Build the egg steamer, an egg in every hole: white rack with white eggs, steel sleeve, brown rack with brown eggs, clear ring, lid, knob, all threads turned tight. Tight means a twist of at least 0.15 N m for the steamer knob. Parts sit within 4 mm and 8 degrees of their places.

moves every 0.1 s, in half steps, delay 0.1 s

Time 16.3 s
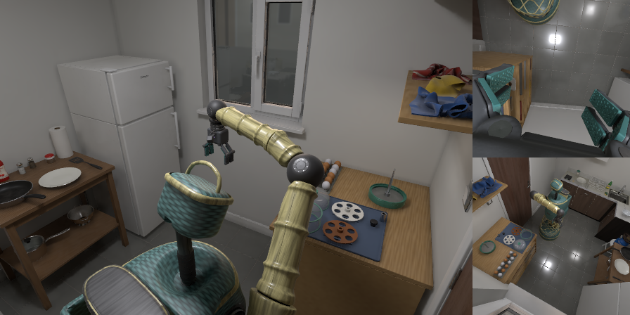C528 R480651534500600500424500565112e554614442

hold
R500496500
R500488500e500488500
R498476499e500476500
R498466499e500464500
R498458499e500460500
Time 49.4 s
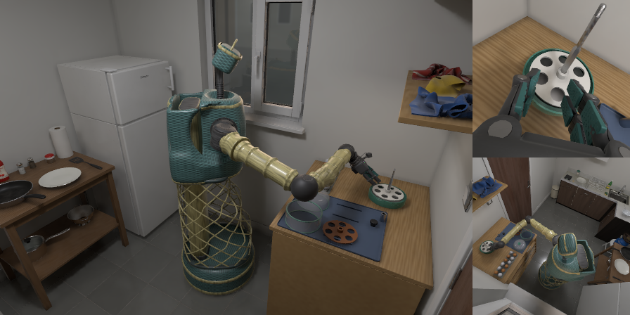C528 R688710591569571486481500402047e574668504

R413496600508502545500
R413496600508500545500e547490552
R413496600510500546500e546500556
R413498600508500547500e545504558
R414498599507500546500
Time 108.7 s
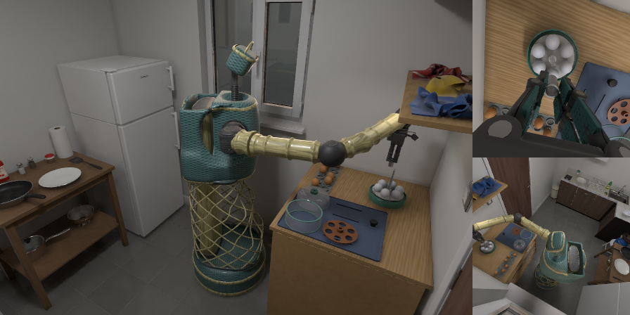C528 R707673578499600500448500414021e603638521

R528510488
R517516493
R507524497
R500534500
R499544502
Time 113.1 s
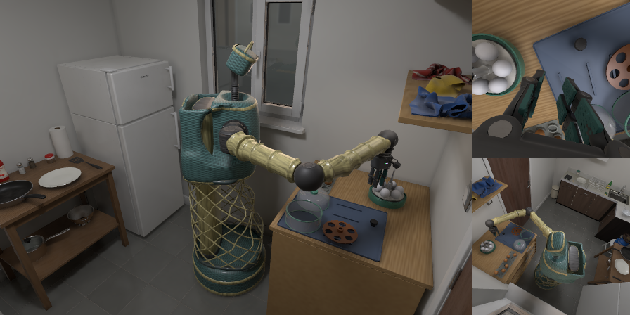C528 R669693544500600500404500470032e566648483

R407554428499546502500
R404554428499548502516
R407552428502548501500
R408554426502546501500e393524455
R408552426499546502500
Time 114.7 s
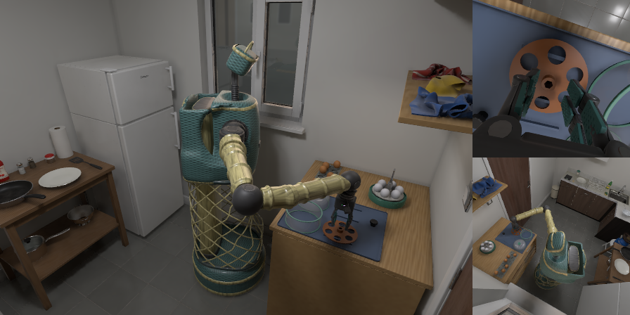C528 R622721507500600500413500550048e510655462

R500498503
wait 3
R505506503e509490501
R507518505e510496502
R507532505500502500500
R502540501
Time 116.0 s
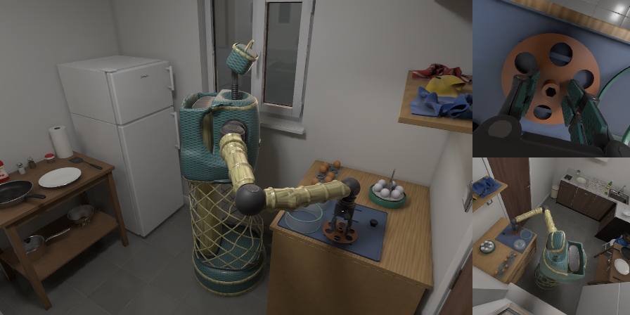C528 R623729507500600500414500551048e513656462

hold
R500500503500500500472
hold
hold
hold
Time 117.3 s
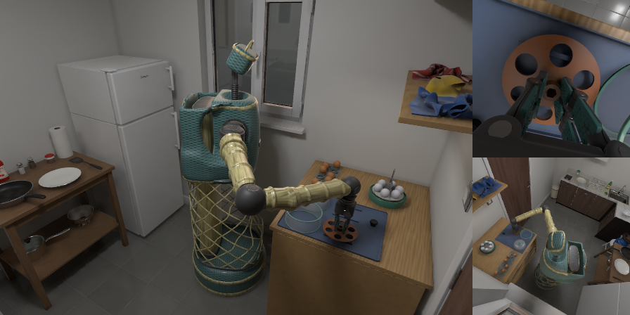C528 R624726508500600501413500549023e515655463

R570446568499480502500
R580442578500478500500
R580438580498478499500e605488532
R581436583498476499500e601486536
R581438583501476498500e604486543
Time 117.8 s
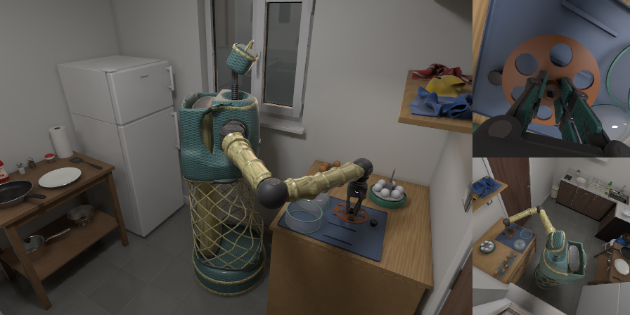C528 R646709529499600500405499530023e542651470

R582438582501478498500
R580440580500478500500
R580440580498476499500
R580438580500476497500
R579438582501478498500e588478566
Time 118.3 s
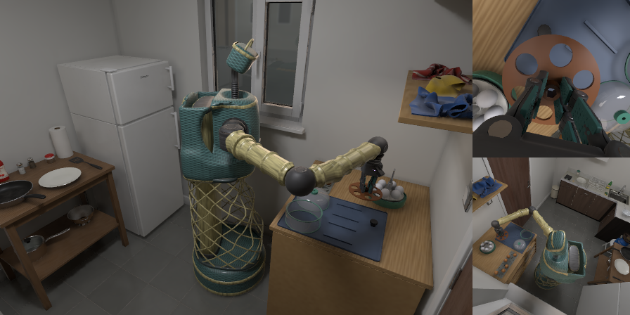C528 R666694549499600500401499510023e568644484

R579438582500478500500
R580438580498476499500
R582436582500476497500
R579440582500478497500
R581446583501478498500e576472597
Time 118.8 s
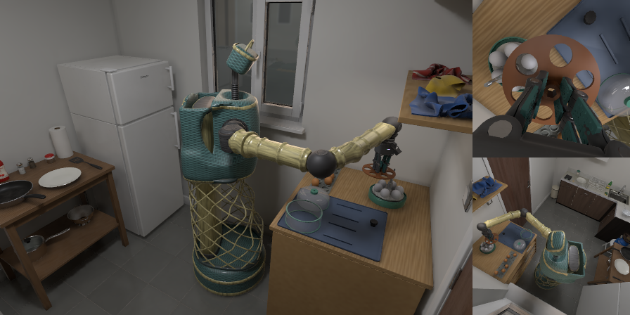C528 R690676572499600500401499487023e592636507

R582458582501476498500e572484599
R571494569500480497500
R554528555500484497500
R529542528
R511536508
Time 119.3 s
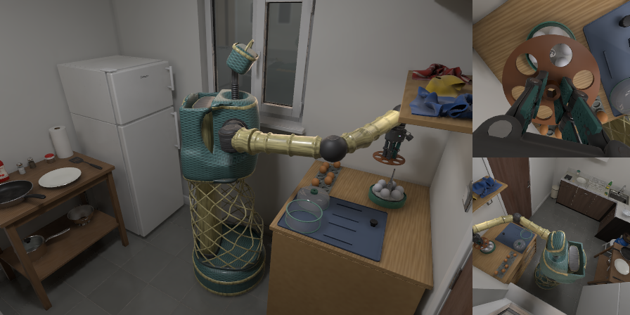C528 R706675588499600500404499471023e606635526

R501520498
R498506499500500500500
hold
hold
R498500499
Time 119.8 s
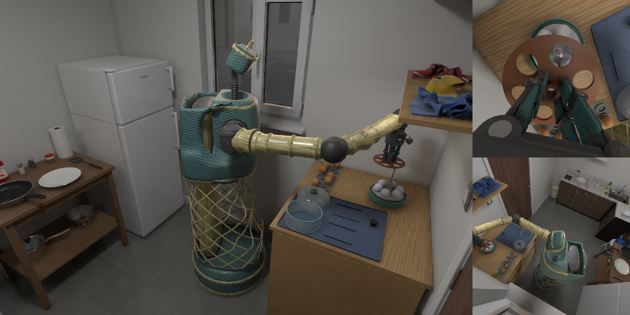C528 R707678589499600500404500471023e606637526

hold
R497500498
R497500498
R498500499
hold
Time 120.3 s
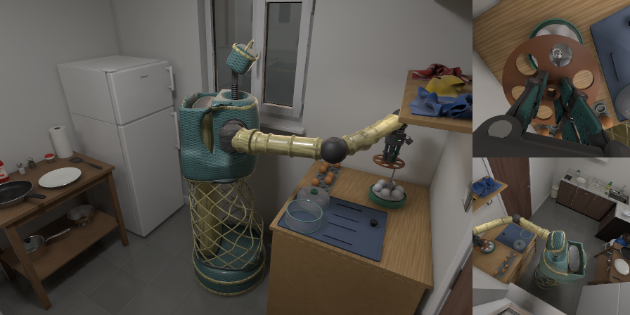C528 R707678588500600500404500471023e605637525

hold
R504500491
R506502477498500499500
R511506459498502499500
R515510447
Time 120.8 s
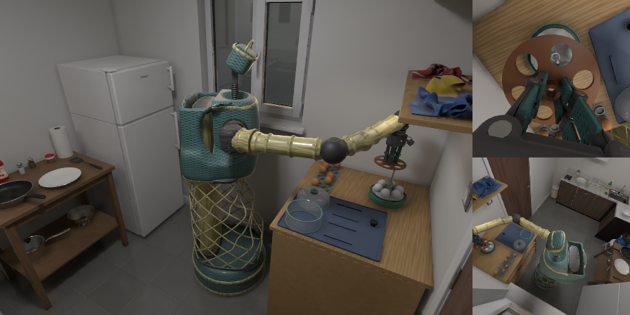C528 R708679583500600500404500471023e605637524

R514512456
R508516474498502499500
R504520488
R500524497
R499534502
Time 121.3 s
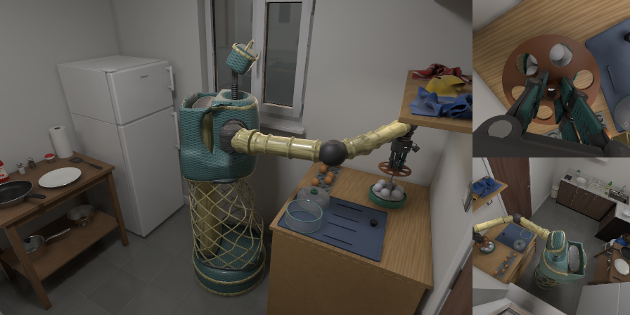C528 R710685576500600499404500472023e604639522

R499546502e501532496
R500554500e501536496
R500552500e501524498
R499542502e500518497
R498530503
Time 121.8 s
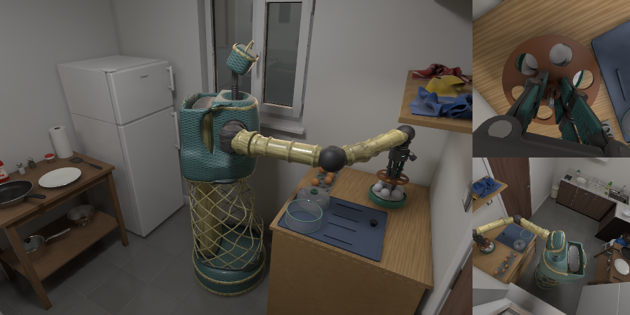C528 R710698576500600499404500472023e604646521

R499526502
R499530502
R499524502
R499516502
R499506502
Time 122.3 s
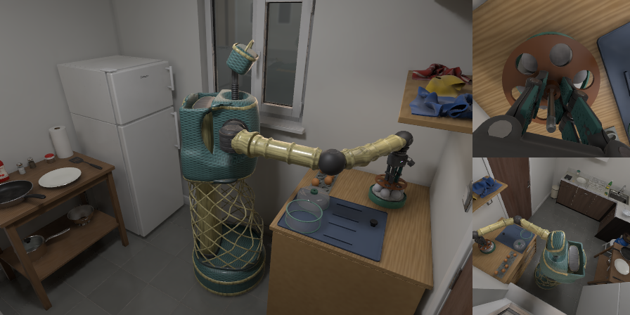C528 R710704576500600499404500472023e604649521

R497504500
hold
hold
R499504502500500500525
hold
hold
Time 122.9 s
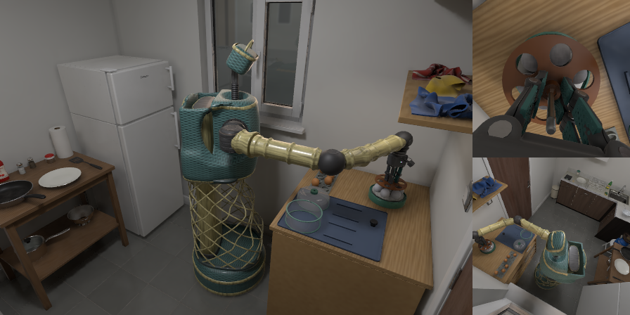C528 R710704576500600499404500472048e604649521

hold
hold
hold
R500488500
R500470500
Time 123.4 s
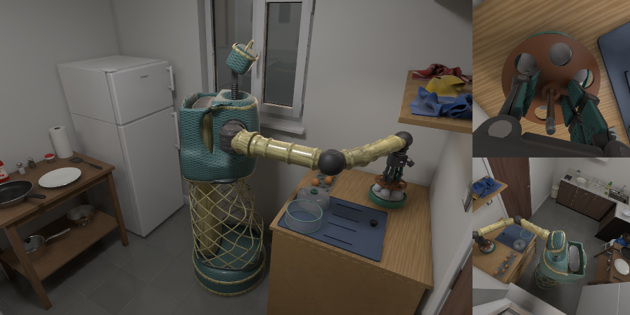C528 R710704576500600499404500472048e604649521

R499438502
R495414504
R487390508
R475382512e492448497
R453388518500502500500e484454484
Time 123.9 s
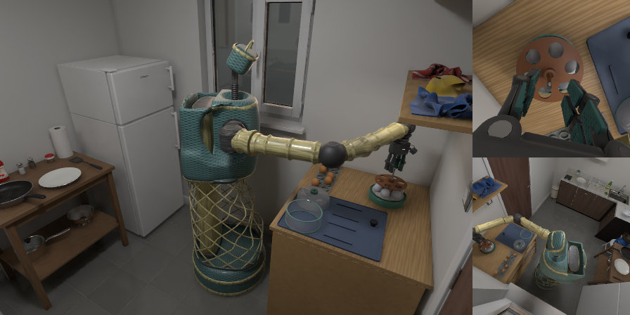C528 R707680578501600499404500472048e602637521

R429408529502504501500e475464470
R406454537500504503500
R391500544500504503500
R391538544500504503500
R395558542502506501500e469530454
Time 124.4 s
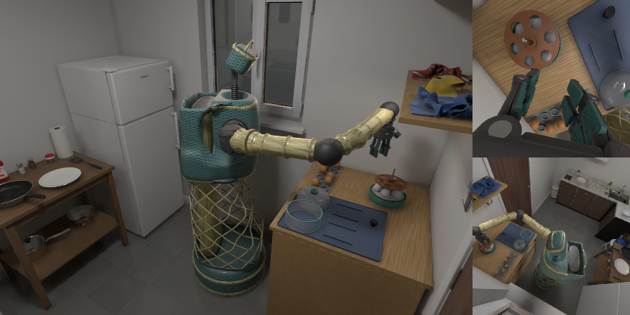C528 R683671588501600499403501476048e594633510

R397572540e473542459
R398578541500504503500
R401578541500504503500
R403578542502504504500
R401578541503504502500e483538479
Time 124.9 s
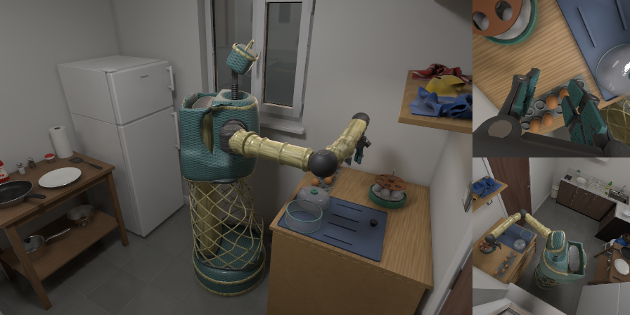C528 R657690599501600499402500480048e587641501

R405582539502504501500e489544485
R422582531502504501500e492542490
R441578525e496540495
R465560515
R484540506
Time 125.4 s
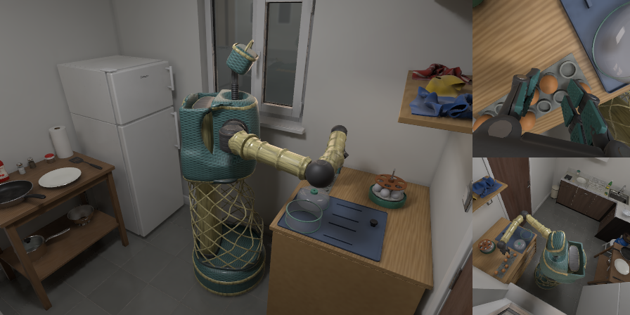C528 R638710606501600500402501482048e585651498

R496518502
hold
hold
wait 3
R500500503
hold
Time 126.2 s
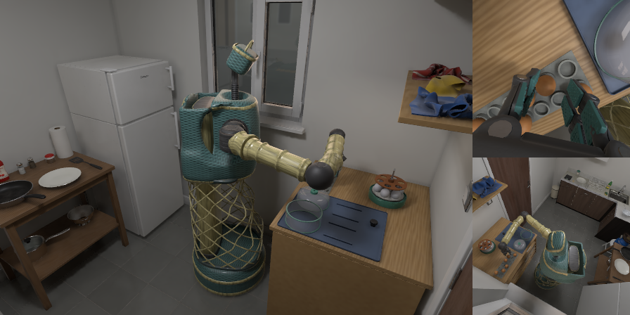C528 R638713606500600500402500482048e585652498

R500500503
hold
hold
R503514500
R506530499
R506550499
